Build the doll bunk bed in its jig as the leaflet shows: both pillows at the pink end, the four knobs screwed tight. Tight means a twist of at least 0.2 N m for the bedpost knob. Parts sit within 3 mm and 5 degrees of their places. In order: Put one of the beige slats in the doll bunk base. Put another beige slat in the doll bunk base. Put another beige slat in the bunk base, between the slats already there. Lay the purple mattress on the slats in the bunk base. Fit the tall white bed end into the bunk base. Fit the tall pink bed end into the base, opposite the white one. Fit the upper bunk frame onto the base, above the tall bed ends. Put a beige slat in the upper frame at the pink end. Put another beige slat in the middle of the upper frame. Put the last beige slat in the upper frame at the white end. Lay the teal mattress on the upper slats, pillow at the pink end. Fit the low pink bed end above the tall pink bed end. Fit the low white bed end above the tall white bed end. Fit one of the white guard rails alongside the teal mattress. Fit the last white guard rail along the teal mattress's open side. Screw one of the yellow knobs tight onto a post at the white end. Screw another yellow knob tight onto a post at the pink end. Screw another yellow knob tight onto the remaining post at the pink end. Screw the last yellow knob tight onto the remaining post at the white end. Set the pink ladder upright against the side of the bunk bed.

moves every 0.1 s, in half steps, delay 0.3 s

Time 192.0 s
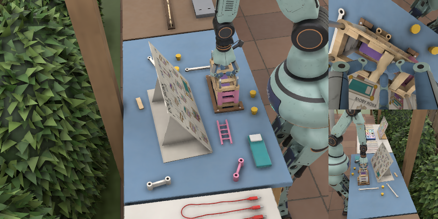C545 R537762552504600507508507401020t500477632i514509631m489508630e552615537

hold
R501506502
hold
Rt500495502i501501502m498501502
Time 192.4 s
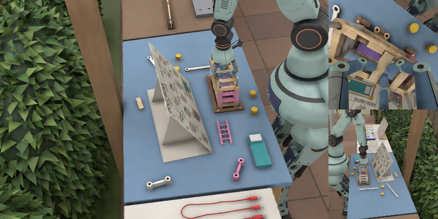C545 R537762552504600503508502400020t500477632i514509631m489508630e552615539

Rt500493503i498498501m502497501
Rt500492504m501496501
Ri498498501m500495501
Rt500500501i498499501m500495501
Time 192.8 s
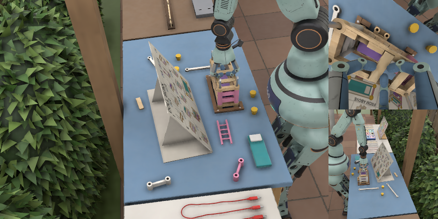C545 R537762552504600503508502400021t500475633i514509632m489508630e552615539

Rt500502500i497499501m501496501
Rt500503499
Ri497499500
Ri498498500m502497500
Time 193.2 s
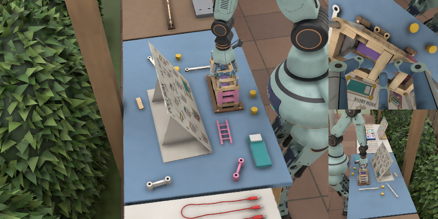C545 R537762552504600503508502400020t500470636i511507633m491505630e552615539

Rt500502499i498498500
Rt500501499i498498500m502498500
Ri498498500
Ri498498500
hold
R503502500i500499500m500499500
R502496499t500499502i502501500m499501500
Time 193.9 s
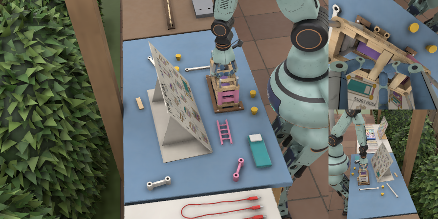C545 R536762552504600503508502400016t500471635i508505634m492505630e552615539

R502490499t500497505i504502500m497502500
R502480499t500494507i506503499m495503500
R502468499t500496504i516509498m485508501
R498456501t500497499i516509499m486508502
R489434499500504500500t500501494m488506502
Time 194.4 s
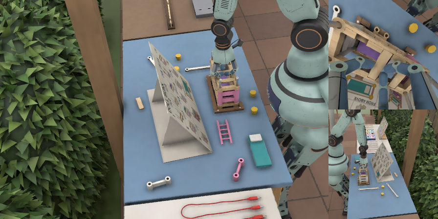C545 R537761552504600503508502400020t500469638i510506634m490506630e554613537

R475414497500512500500t500503493i506503500m494503501
R451412496500522500500t500504496
R427426495500530500500t500503497
R407446492500536500500
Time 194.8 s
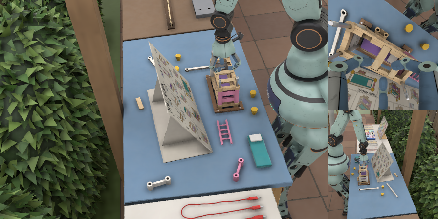C545 R535749552504600503506503400044t500467637i525515633m476514632e567606532

R394458492500540500500
R394466492500542500500
R394468492500542503500
R394470492500542503500
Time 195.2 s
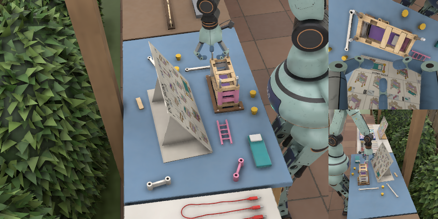C545 R521735551504600503486503401043t500470633i526515633m474514632e569604529

R394468492501542502500
R394468492501542502500
R394468492502542503500
R394470492502542503500
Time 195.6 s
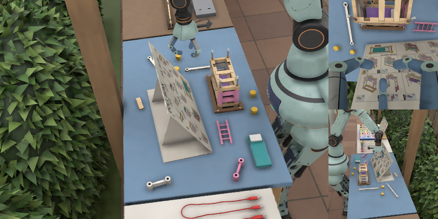C545 R495727549505600502452504412043t500470633i526515633m474514632e556611529

R391468492500544503500
R394470492500542503500
R394474492501542502500
R394494492501542502500
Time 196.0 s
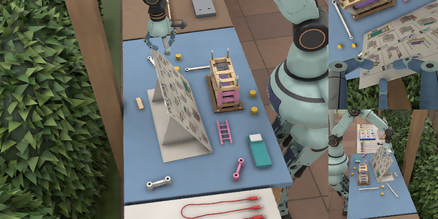C545 R472720548505600502427505432043t500470633i526515633m474514632e543620530

R403520493501538502500
R429560495501526502500
R459594497501516502500
R484610500
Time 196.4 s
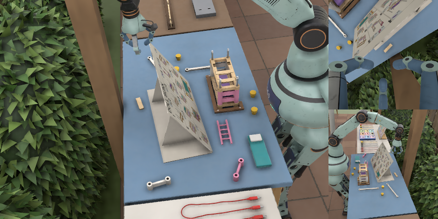C545 R449716546506600501409506459043t500470633i526515633m474514632e527638531

R496614501
R500614500
R500614500
R500612500
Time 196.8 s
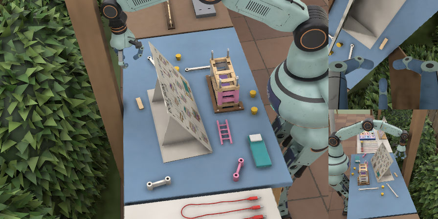C545 R441736546506600501405506469043t500470633i526515633m474514632e520651531

R498608501
R500608500
R500594500
R500576500
